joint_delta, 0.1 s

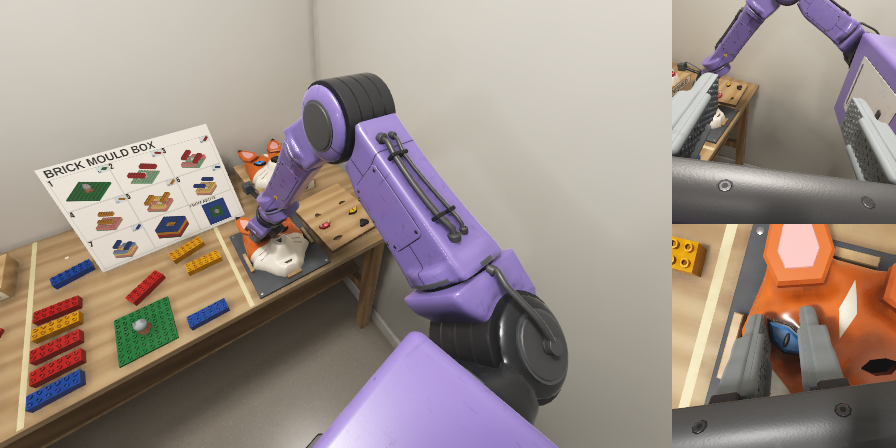R joints 122 10 1 91 74 -6 88, 631 -265 81, 51 12 -85, 23 -97 0, 24. L joints 146 106 64 121 143 90 -84, 328 259 508, 0 -100 -7, -100 0 -1, 94. Torso joints 806. Base. Head -45 48. Camera 104 -55 701, 48 -47 -74, -70 -71 0

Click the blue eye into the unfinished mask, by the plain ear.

R473520520482495518474476 L499495497498502497499500 B500500500
